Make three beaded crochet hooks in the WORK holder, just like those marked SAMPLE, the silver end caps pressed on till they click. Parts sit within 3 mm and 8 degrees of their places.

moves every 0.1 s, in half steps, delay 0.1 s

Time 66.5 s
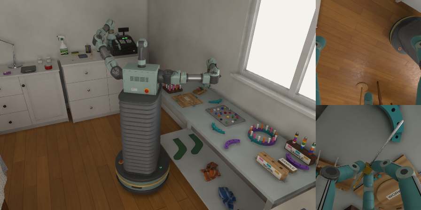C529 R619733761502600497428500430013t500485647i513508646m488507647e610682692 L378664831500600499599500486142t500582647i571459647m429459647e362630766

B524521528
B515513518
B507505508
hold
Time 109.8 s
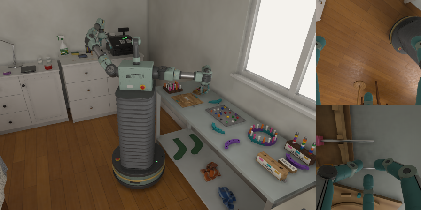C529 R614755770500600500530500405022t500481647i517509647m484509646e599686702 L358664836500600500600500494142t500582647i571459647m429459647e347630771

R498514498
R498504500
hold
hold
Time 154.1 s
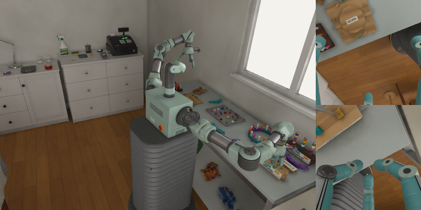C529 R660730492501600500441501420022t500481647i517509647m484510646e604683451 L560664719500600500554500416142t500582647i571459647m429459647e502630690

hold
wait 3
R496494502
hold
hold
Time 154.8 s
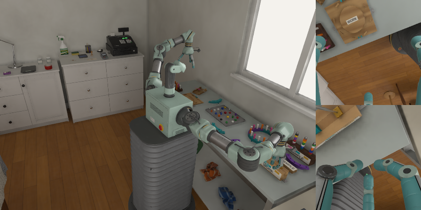C529 R660730492501600500441500420022t500481647i517509647m484510646e604683451 L560664719500600500554500416142t500582647i571459647m429459647e501630690

hold
hold
B502505505
B506515515
R496494505500500500500 B511527526
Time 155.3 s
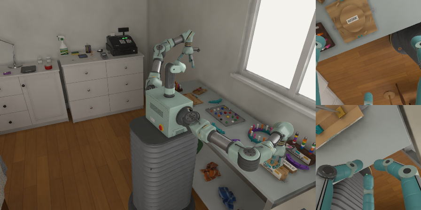C529 R661730494501600500441501419022t500481647i517509647m484510646e604683452 L559663720500600500555500417142t500582647i571459647m429459647e501630690

B515537535
B519546543
B521553550
B522558555
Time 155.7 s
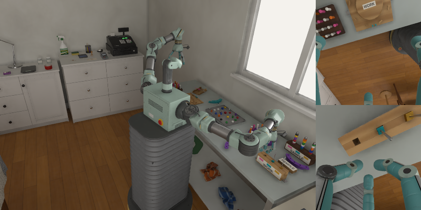C529 R664730531501600500451500413022t500481647i517509647m484510646e612683477 L537664744500600500564500423142t500582647i571459647m429459647e485630704

R497498494 B523560558
B523561559
B522561558
B521558555
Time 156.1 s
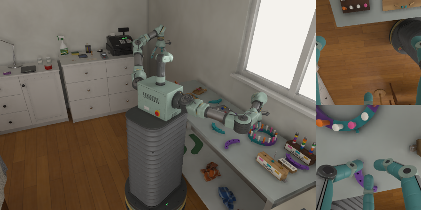C529 R661730584501600500467500406022t500481647i517509647m484510646e619683522 L499664772500600500577500436142t500582647i571459647m429459647e455630724

B520552550
B518545544
B515537536
B511526526
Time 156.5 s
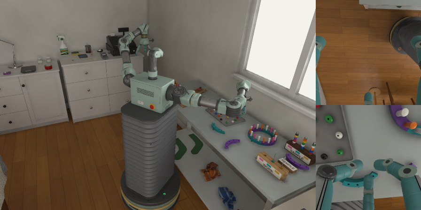C529 R649729632501600500482500402022t500481647i517509647m484510646e617683569 L460665793501600499586499448142t500582647i571459647m429459647e421630739

B507515515
B503506507
B506506507
B514511515
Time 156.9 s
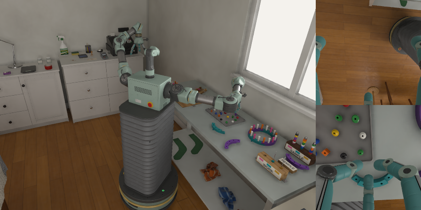C529 R647730640501600500485500401022t500481647i517509647m484510646e616683577 L453664795500600500587500451142t500582647i571459647m429459647e415629741

B523520526
B531527536
B538534544
B543539550
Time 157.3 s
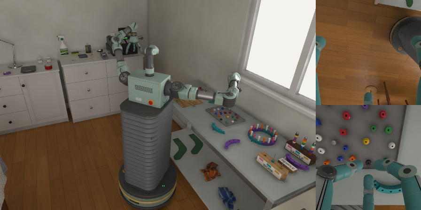C529 R644730668500600501493501400022t500481647i517509647m484510646e618683598 L437664805500600500591500459142t500582647i571459647m429459647e406630748

B546543554
B548544557
B548544558
B547543556
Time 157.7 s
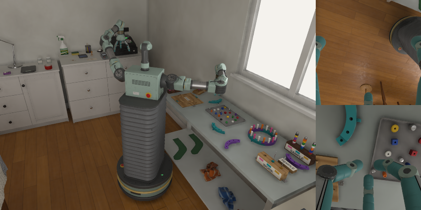C529 R629730721500600500510500400022t500481647i517509647m484510646e616683646 L403664822500600500597500474142t500582647i571459647m429459647e382630759

B544541553
B540537548
B535531541
B528524532
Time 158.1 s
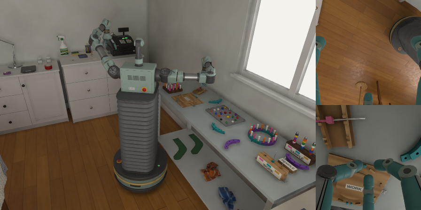C529 R607730767501600500525500403022t500481647i517509647m484510646e606683692 L368665833500600499599500489142t500582647i571459647m429459647e357630767

B520517523
B511510513
hold
hold
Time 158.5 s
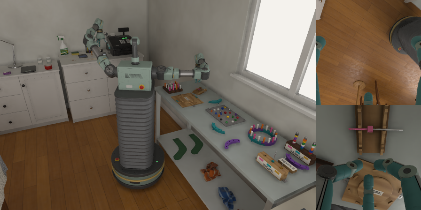C529 R597730783501600500531500405022t500481647i517509647m484510646e599683712 L354664835501600500600499495142t500582647i571459647m429459647e345629769

hold
hold
hold
hold
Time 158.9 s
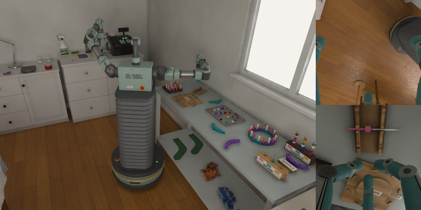C529 R598730782500600501530501405022t500481647i517509647m484510646e599683713 L356664834500600500600500495142t500582647i571459647m429459647e345630769

hold
hold
hold
hold
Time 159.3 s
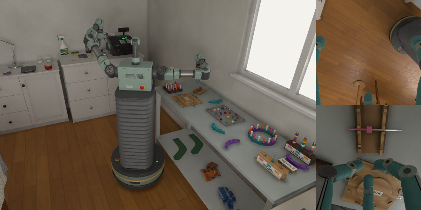C529 R598730783500600501531500405022t500481647i517509647m484510646e599683713 L355664834500600500600500495142t500582647i571459647m429459647e345630769

hold
hold
R508508498
R518520498
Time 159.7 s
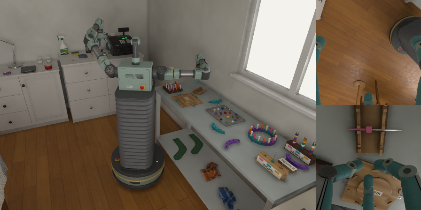C529 R598730783500600501531500405022t500481647i517509647m484510646e599683713 L355664835500600500600500495142t500582647i571459647m429459647e345630769

R536540498
R548554500500502500500
R556564500
R554562500500502500500
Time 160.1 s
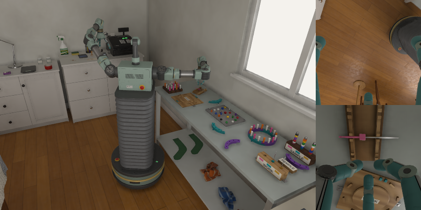C529 R606739783500600500530500405022t500481647i517509647m484510646e599684713 L355664834500600500600500495142t500582647i571459647m429459647e345630769

R544550500
R530534498
R516516498
R506504498
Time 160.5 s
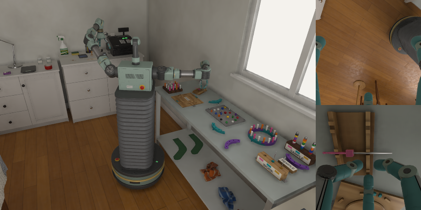C529 R612747783500600500529500404022t500481647i517509647m484510646e599684714 L355664835500600500600500495142t500582647i571459647m429459647e345630769

hold
hold
R510502494
R524510488
R540518484
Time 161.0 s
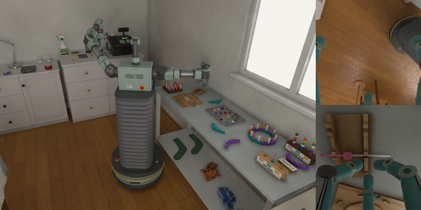C529 R614748783500600500530500404022t500481647i517509647m484510646e599684714 L355664835500600500600500495142t500582647i571459647m429459647e345630769

R544524482
R534532486
R520536490
R506534494
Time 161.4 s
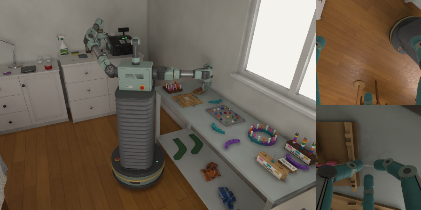C529 R621753781500600500529500404022t500481647i517509647m484510646e599684714 L355664835500600500600500495142t500582647i571459647m429459647e345630769

R500526498
R498516498
hold
hold
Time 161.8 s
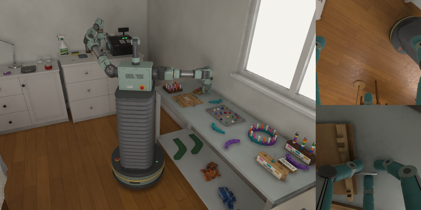C529 R622758780500600500529500404022t500481647i517509647m484510646e599685715 L355664835500600500600500495142t500582647i571459647m429459647e345630769

hold
Ri497499500m502498500
hold
Rm502498500
Ri498498500m503499500
Ri498498500m503499500
Ri498498500m503499500
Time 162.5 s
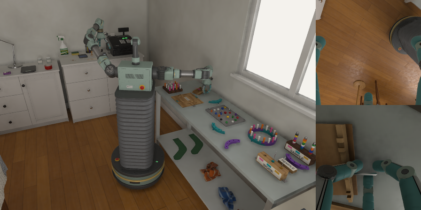C529 R622758780500600500529500404017t500481647i514508647m487508646e599685715 L355664835500600500600500495142t500582647i571459647m429459647e345630769

Ri497499500m503498500
Ri497499500
Ri497499500m502498500
Ri497498500m503498500
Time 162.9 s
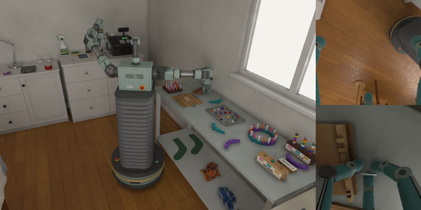C529 R622758780500600500529500404013t500481647i511507647m490506646e599685715 L355664835500600500600500495142t500582647i571459647m429459647e345630769

hold
Ri497498500
Ri498499500
R498494498
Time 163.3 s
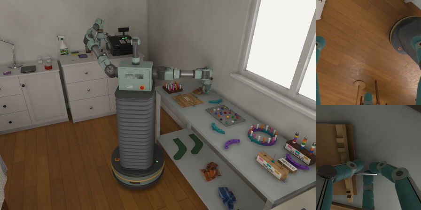C529 R622758780500600500529500404009t500481647i508505647m492504647e599685715 L355664835500600500600500495142t500582647i571459647m429459647e345630769

R496480500m501500500
R492466504
R484454510
R476450518
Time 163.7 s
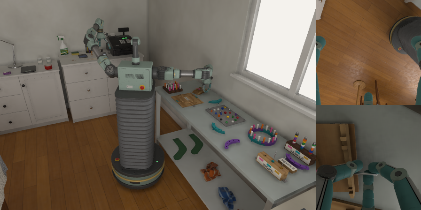C529 R621755781500600500529500404008t500481647i507504647m492504647e599685714 L355664835500600500600500495142t500582647i571459647m429459647e345630769

R468450526
R466452530
R464450530
R466450528
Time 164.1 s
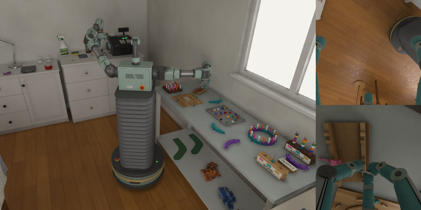C529 R616747786500600500530500404008t500481647i507504647m492504647e599683716 L355664835500600500600500495142t500582647i571459647m429459647e345630769

R466450528
R464452530
R464456532
R464460530
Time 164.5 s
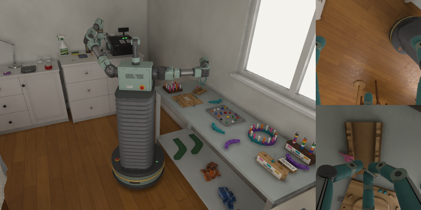C529 R610738791500600500529500404008t500481647i507504647m493504647e598681720 L355664835500600500600500495142t500582647i571459647m429459647e345630769

R468470526498502500500e494480532
R476476518e494478526
R484486510e496484516
R494492502e498492508
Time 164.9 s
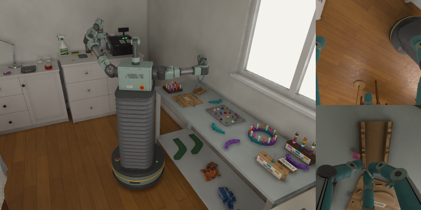C529 R605734796500600500529499404008t500481647i507504647m493504647e598678725 L355664835500600500600500495142t500582647i571459647m429459647e345629769

Re500502508
hold
hold
hold
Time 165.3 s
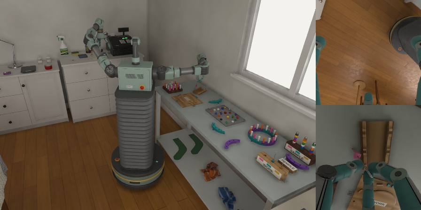C529 R605734796500600499529499404008t500481647i507504647m493504647e597678726 L355664835500600500600500495142t500582647i571459647m429459647e345630769

hold
Rt500503501i498499499m502499499
hold
Rt500503501
Rt500504500i499499499
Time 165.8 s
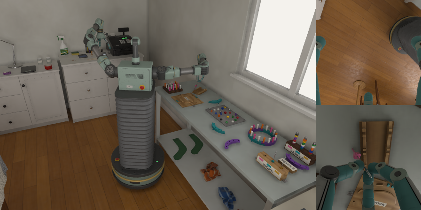C529 R605734796500600499529499404005t500484647i506504647m494504646e597678726 L355664835500600500600500495142t500582647i571459647m429459647e345630769

Rt500504500
Rt500505499
Rt500505499
Rt500506499i499499499m501499499
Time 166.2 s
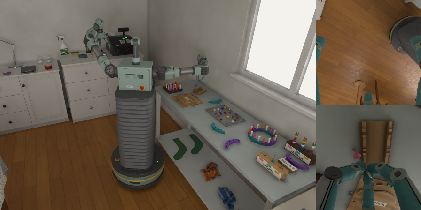C529 R605734796500600499529499404002t500487648i506504646m494504646e597678726 L355664835500600500600500495142t500582647i571459647m429459647e345630769

Rt500506498m501498498
Rt500507497i498499498m502497498
Rt500509496i498498498m502495498
Rt500509496i497497498m503494498
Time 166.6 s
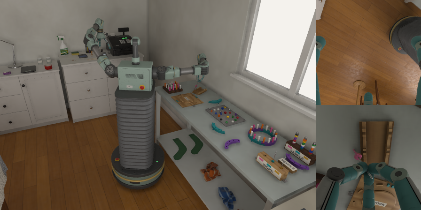C529 R605734796500600499529499404001t500490647i506504646m494505646e597678726 L355664835500600500600500495142t500582647i571459647m429459647e345630769

Rt500510495i497496498
R496496500
R486490510
R476478520
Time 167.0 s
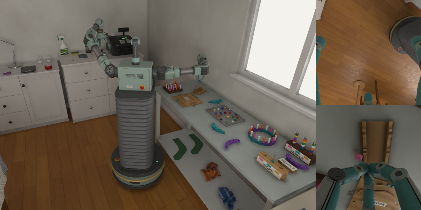C529 R604733796500600500529500404000t500492647i507504646m493505647e597678726 L355664835500600500600500495142t500582647i571459647m429459647e345630769

R470452524
R470428522
R466404518500502500500
R458396516498506498500
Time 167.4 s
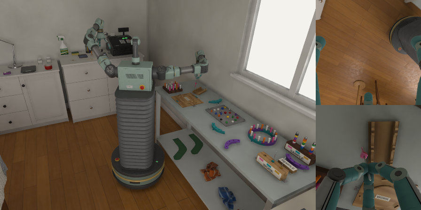C529 R600725800500600499529499404000t500493646i507503646m493505647e597675730 L355664835500600500600500495142t500582647i571459647m429459647e345630769

R440408518494518496500e482448544
R422432520488530492500e476446556
R410452522486538492500
R408464522486538492500
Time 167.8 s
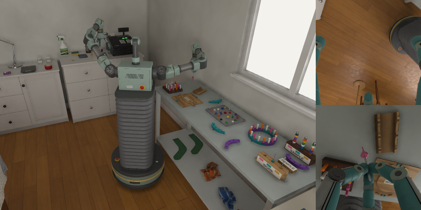C529 R589711804503600495517495402000t500493646i507503646m492505647e594667736 L355664834500600500600500495142t500582647i571459647m429459647e345629769

R424472518490530494500
R444480512492520496500
R470488504496510498500
hold
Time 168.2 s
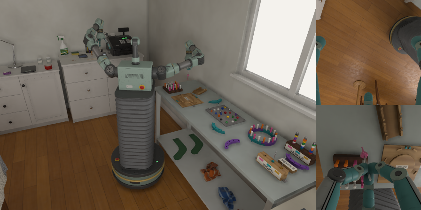C529 R577706807505599488499488401000t500493646i507503646m492505647e590661745 L355664835500600500600500495142t500582647i571459647m429459647e345630769

hold
hold
hold
hold
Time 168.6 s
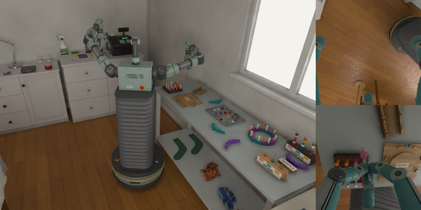C529 R576706807505599488499488401000t500493646i507503646m492505647e589661747 L355664835500600500600500495142t500582647i571459647m429459647e345630769

hold
B497498497
B489493488
B477485476
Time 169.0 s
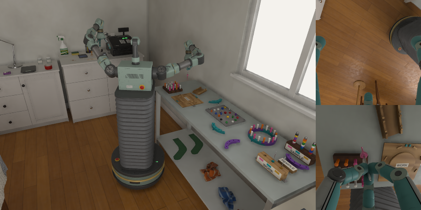C529 R577706806505599487498487401000t500493646i507503646m492505647e589661746 L356665835500600499600499494142t500582647i571459647m429459647e345630769

B466478465
B457472456
B450468449
B448467446
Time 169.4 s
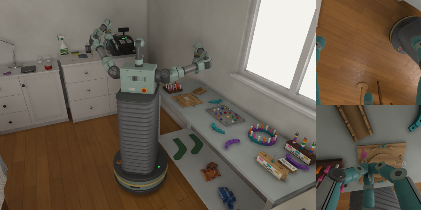C529 R597706774504599487487488402000t500493646i507503646m492505647e601661718 L380664828500600500599500483142t500582647i571459647m429459647e359629764

B449469448
B454472453
B462476460
B472482470
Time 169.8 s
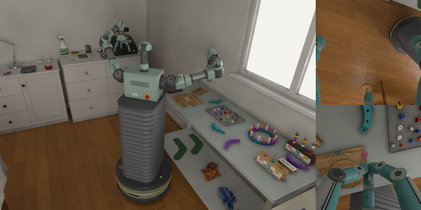C529 R617706729501599487472488405000t500493646i507503646m492505647e612661673 L412663814500600500595500469142t500582647i571459647m429459647e382630756

B483489482
B493494492
B494491490
B486482479
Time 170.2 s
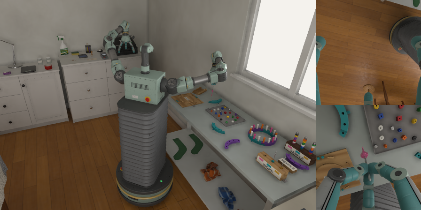C529 R622706715501599486467487406000t500493646i507503646m492505647e616661653 L422665811500600499593499464142t500582647i571459647m429459647e392630752

B476470466
B468461457
B463455450
B461453446
